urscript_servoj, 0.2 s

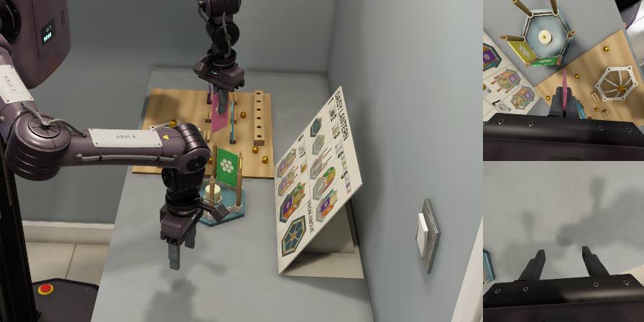R joints 66 45 -87 86 -74 -16 140, 481 -231 95, -1 0 -100, -19 -98 0, 64. L joints 102 39 -115 102 -72 5 33, 473 181 218, 0 1 -100, -87 49 1, 2. Torso joints 848. Base. Camera 768 -1345 1123, -12 82 -57, 98 18 4
servoj([1.1512, 0.7783, -1.5204, 1.5034, -1.2999, -0.2734, 2.4459]) # right
rq_move(108) # right
servoj([1.7797, 0.6862, -2.0008, 1.7870, -1.2520, 0.0901, 0.5680]) # left
rq_move(250) # left
set_torso([0.848])
set_base([0.000, 0.000, 0.0000])

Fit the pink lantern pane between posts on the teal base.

servoj([1.7618, 0.5165, -1.9679, 1.6798, -1.2586, 0.1281, 0.5154]) # left
rq_move(254) # left
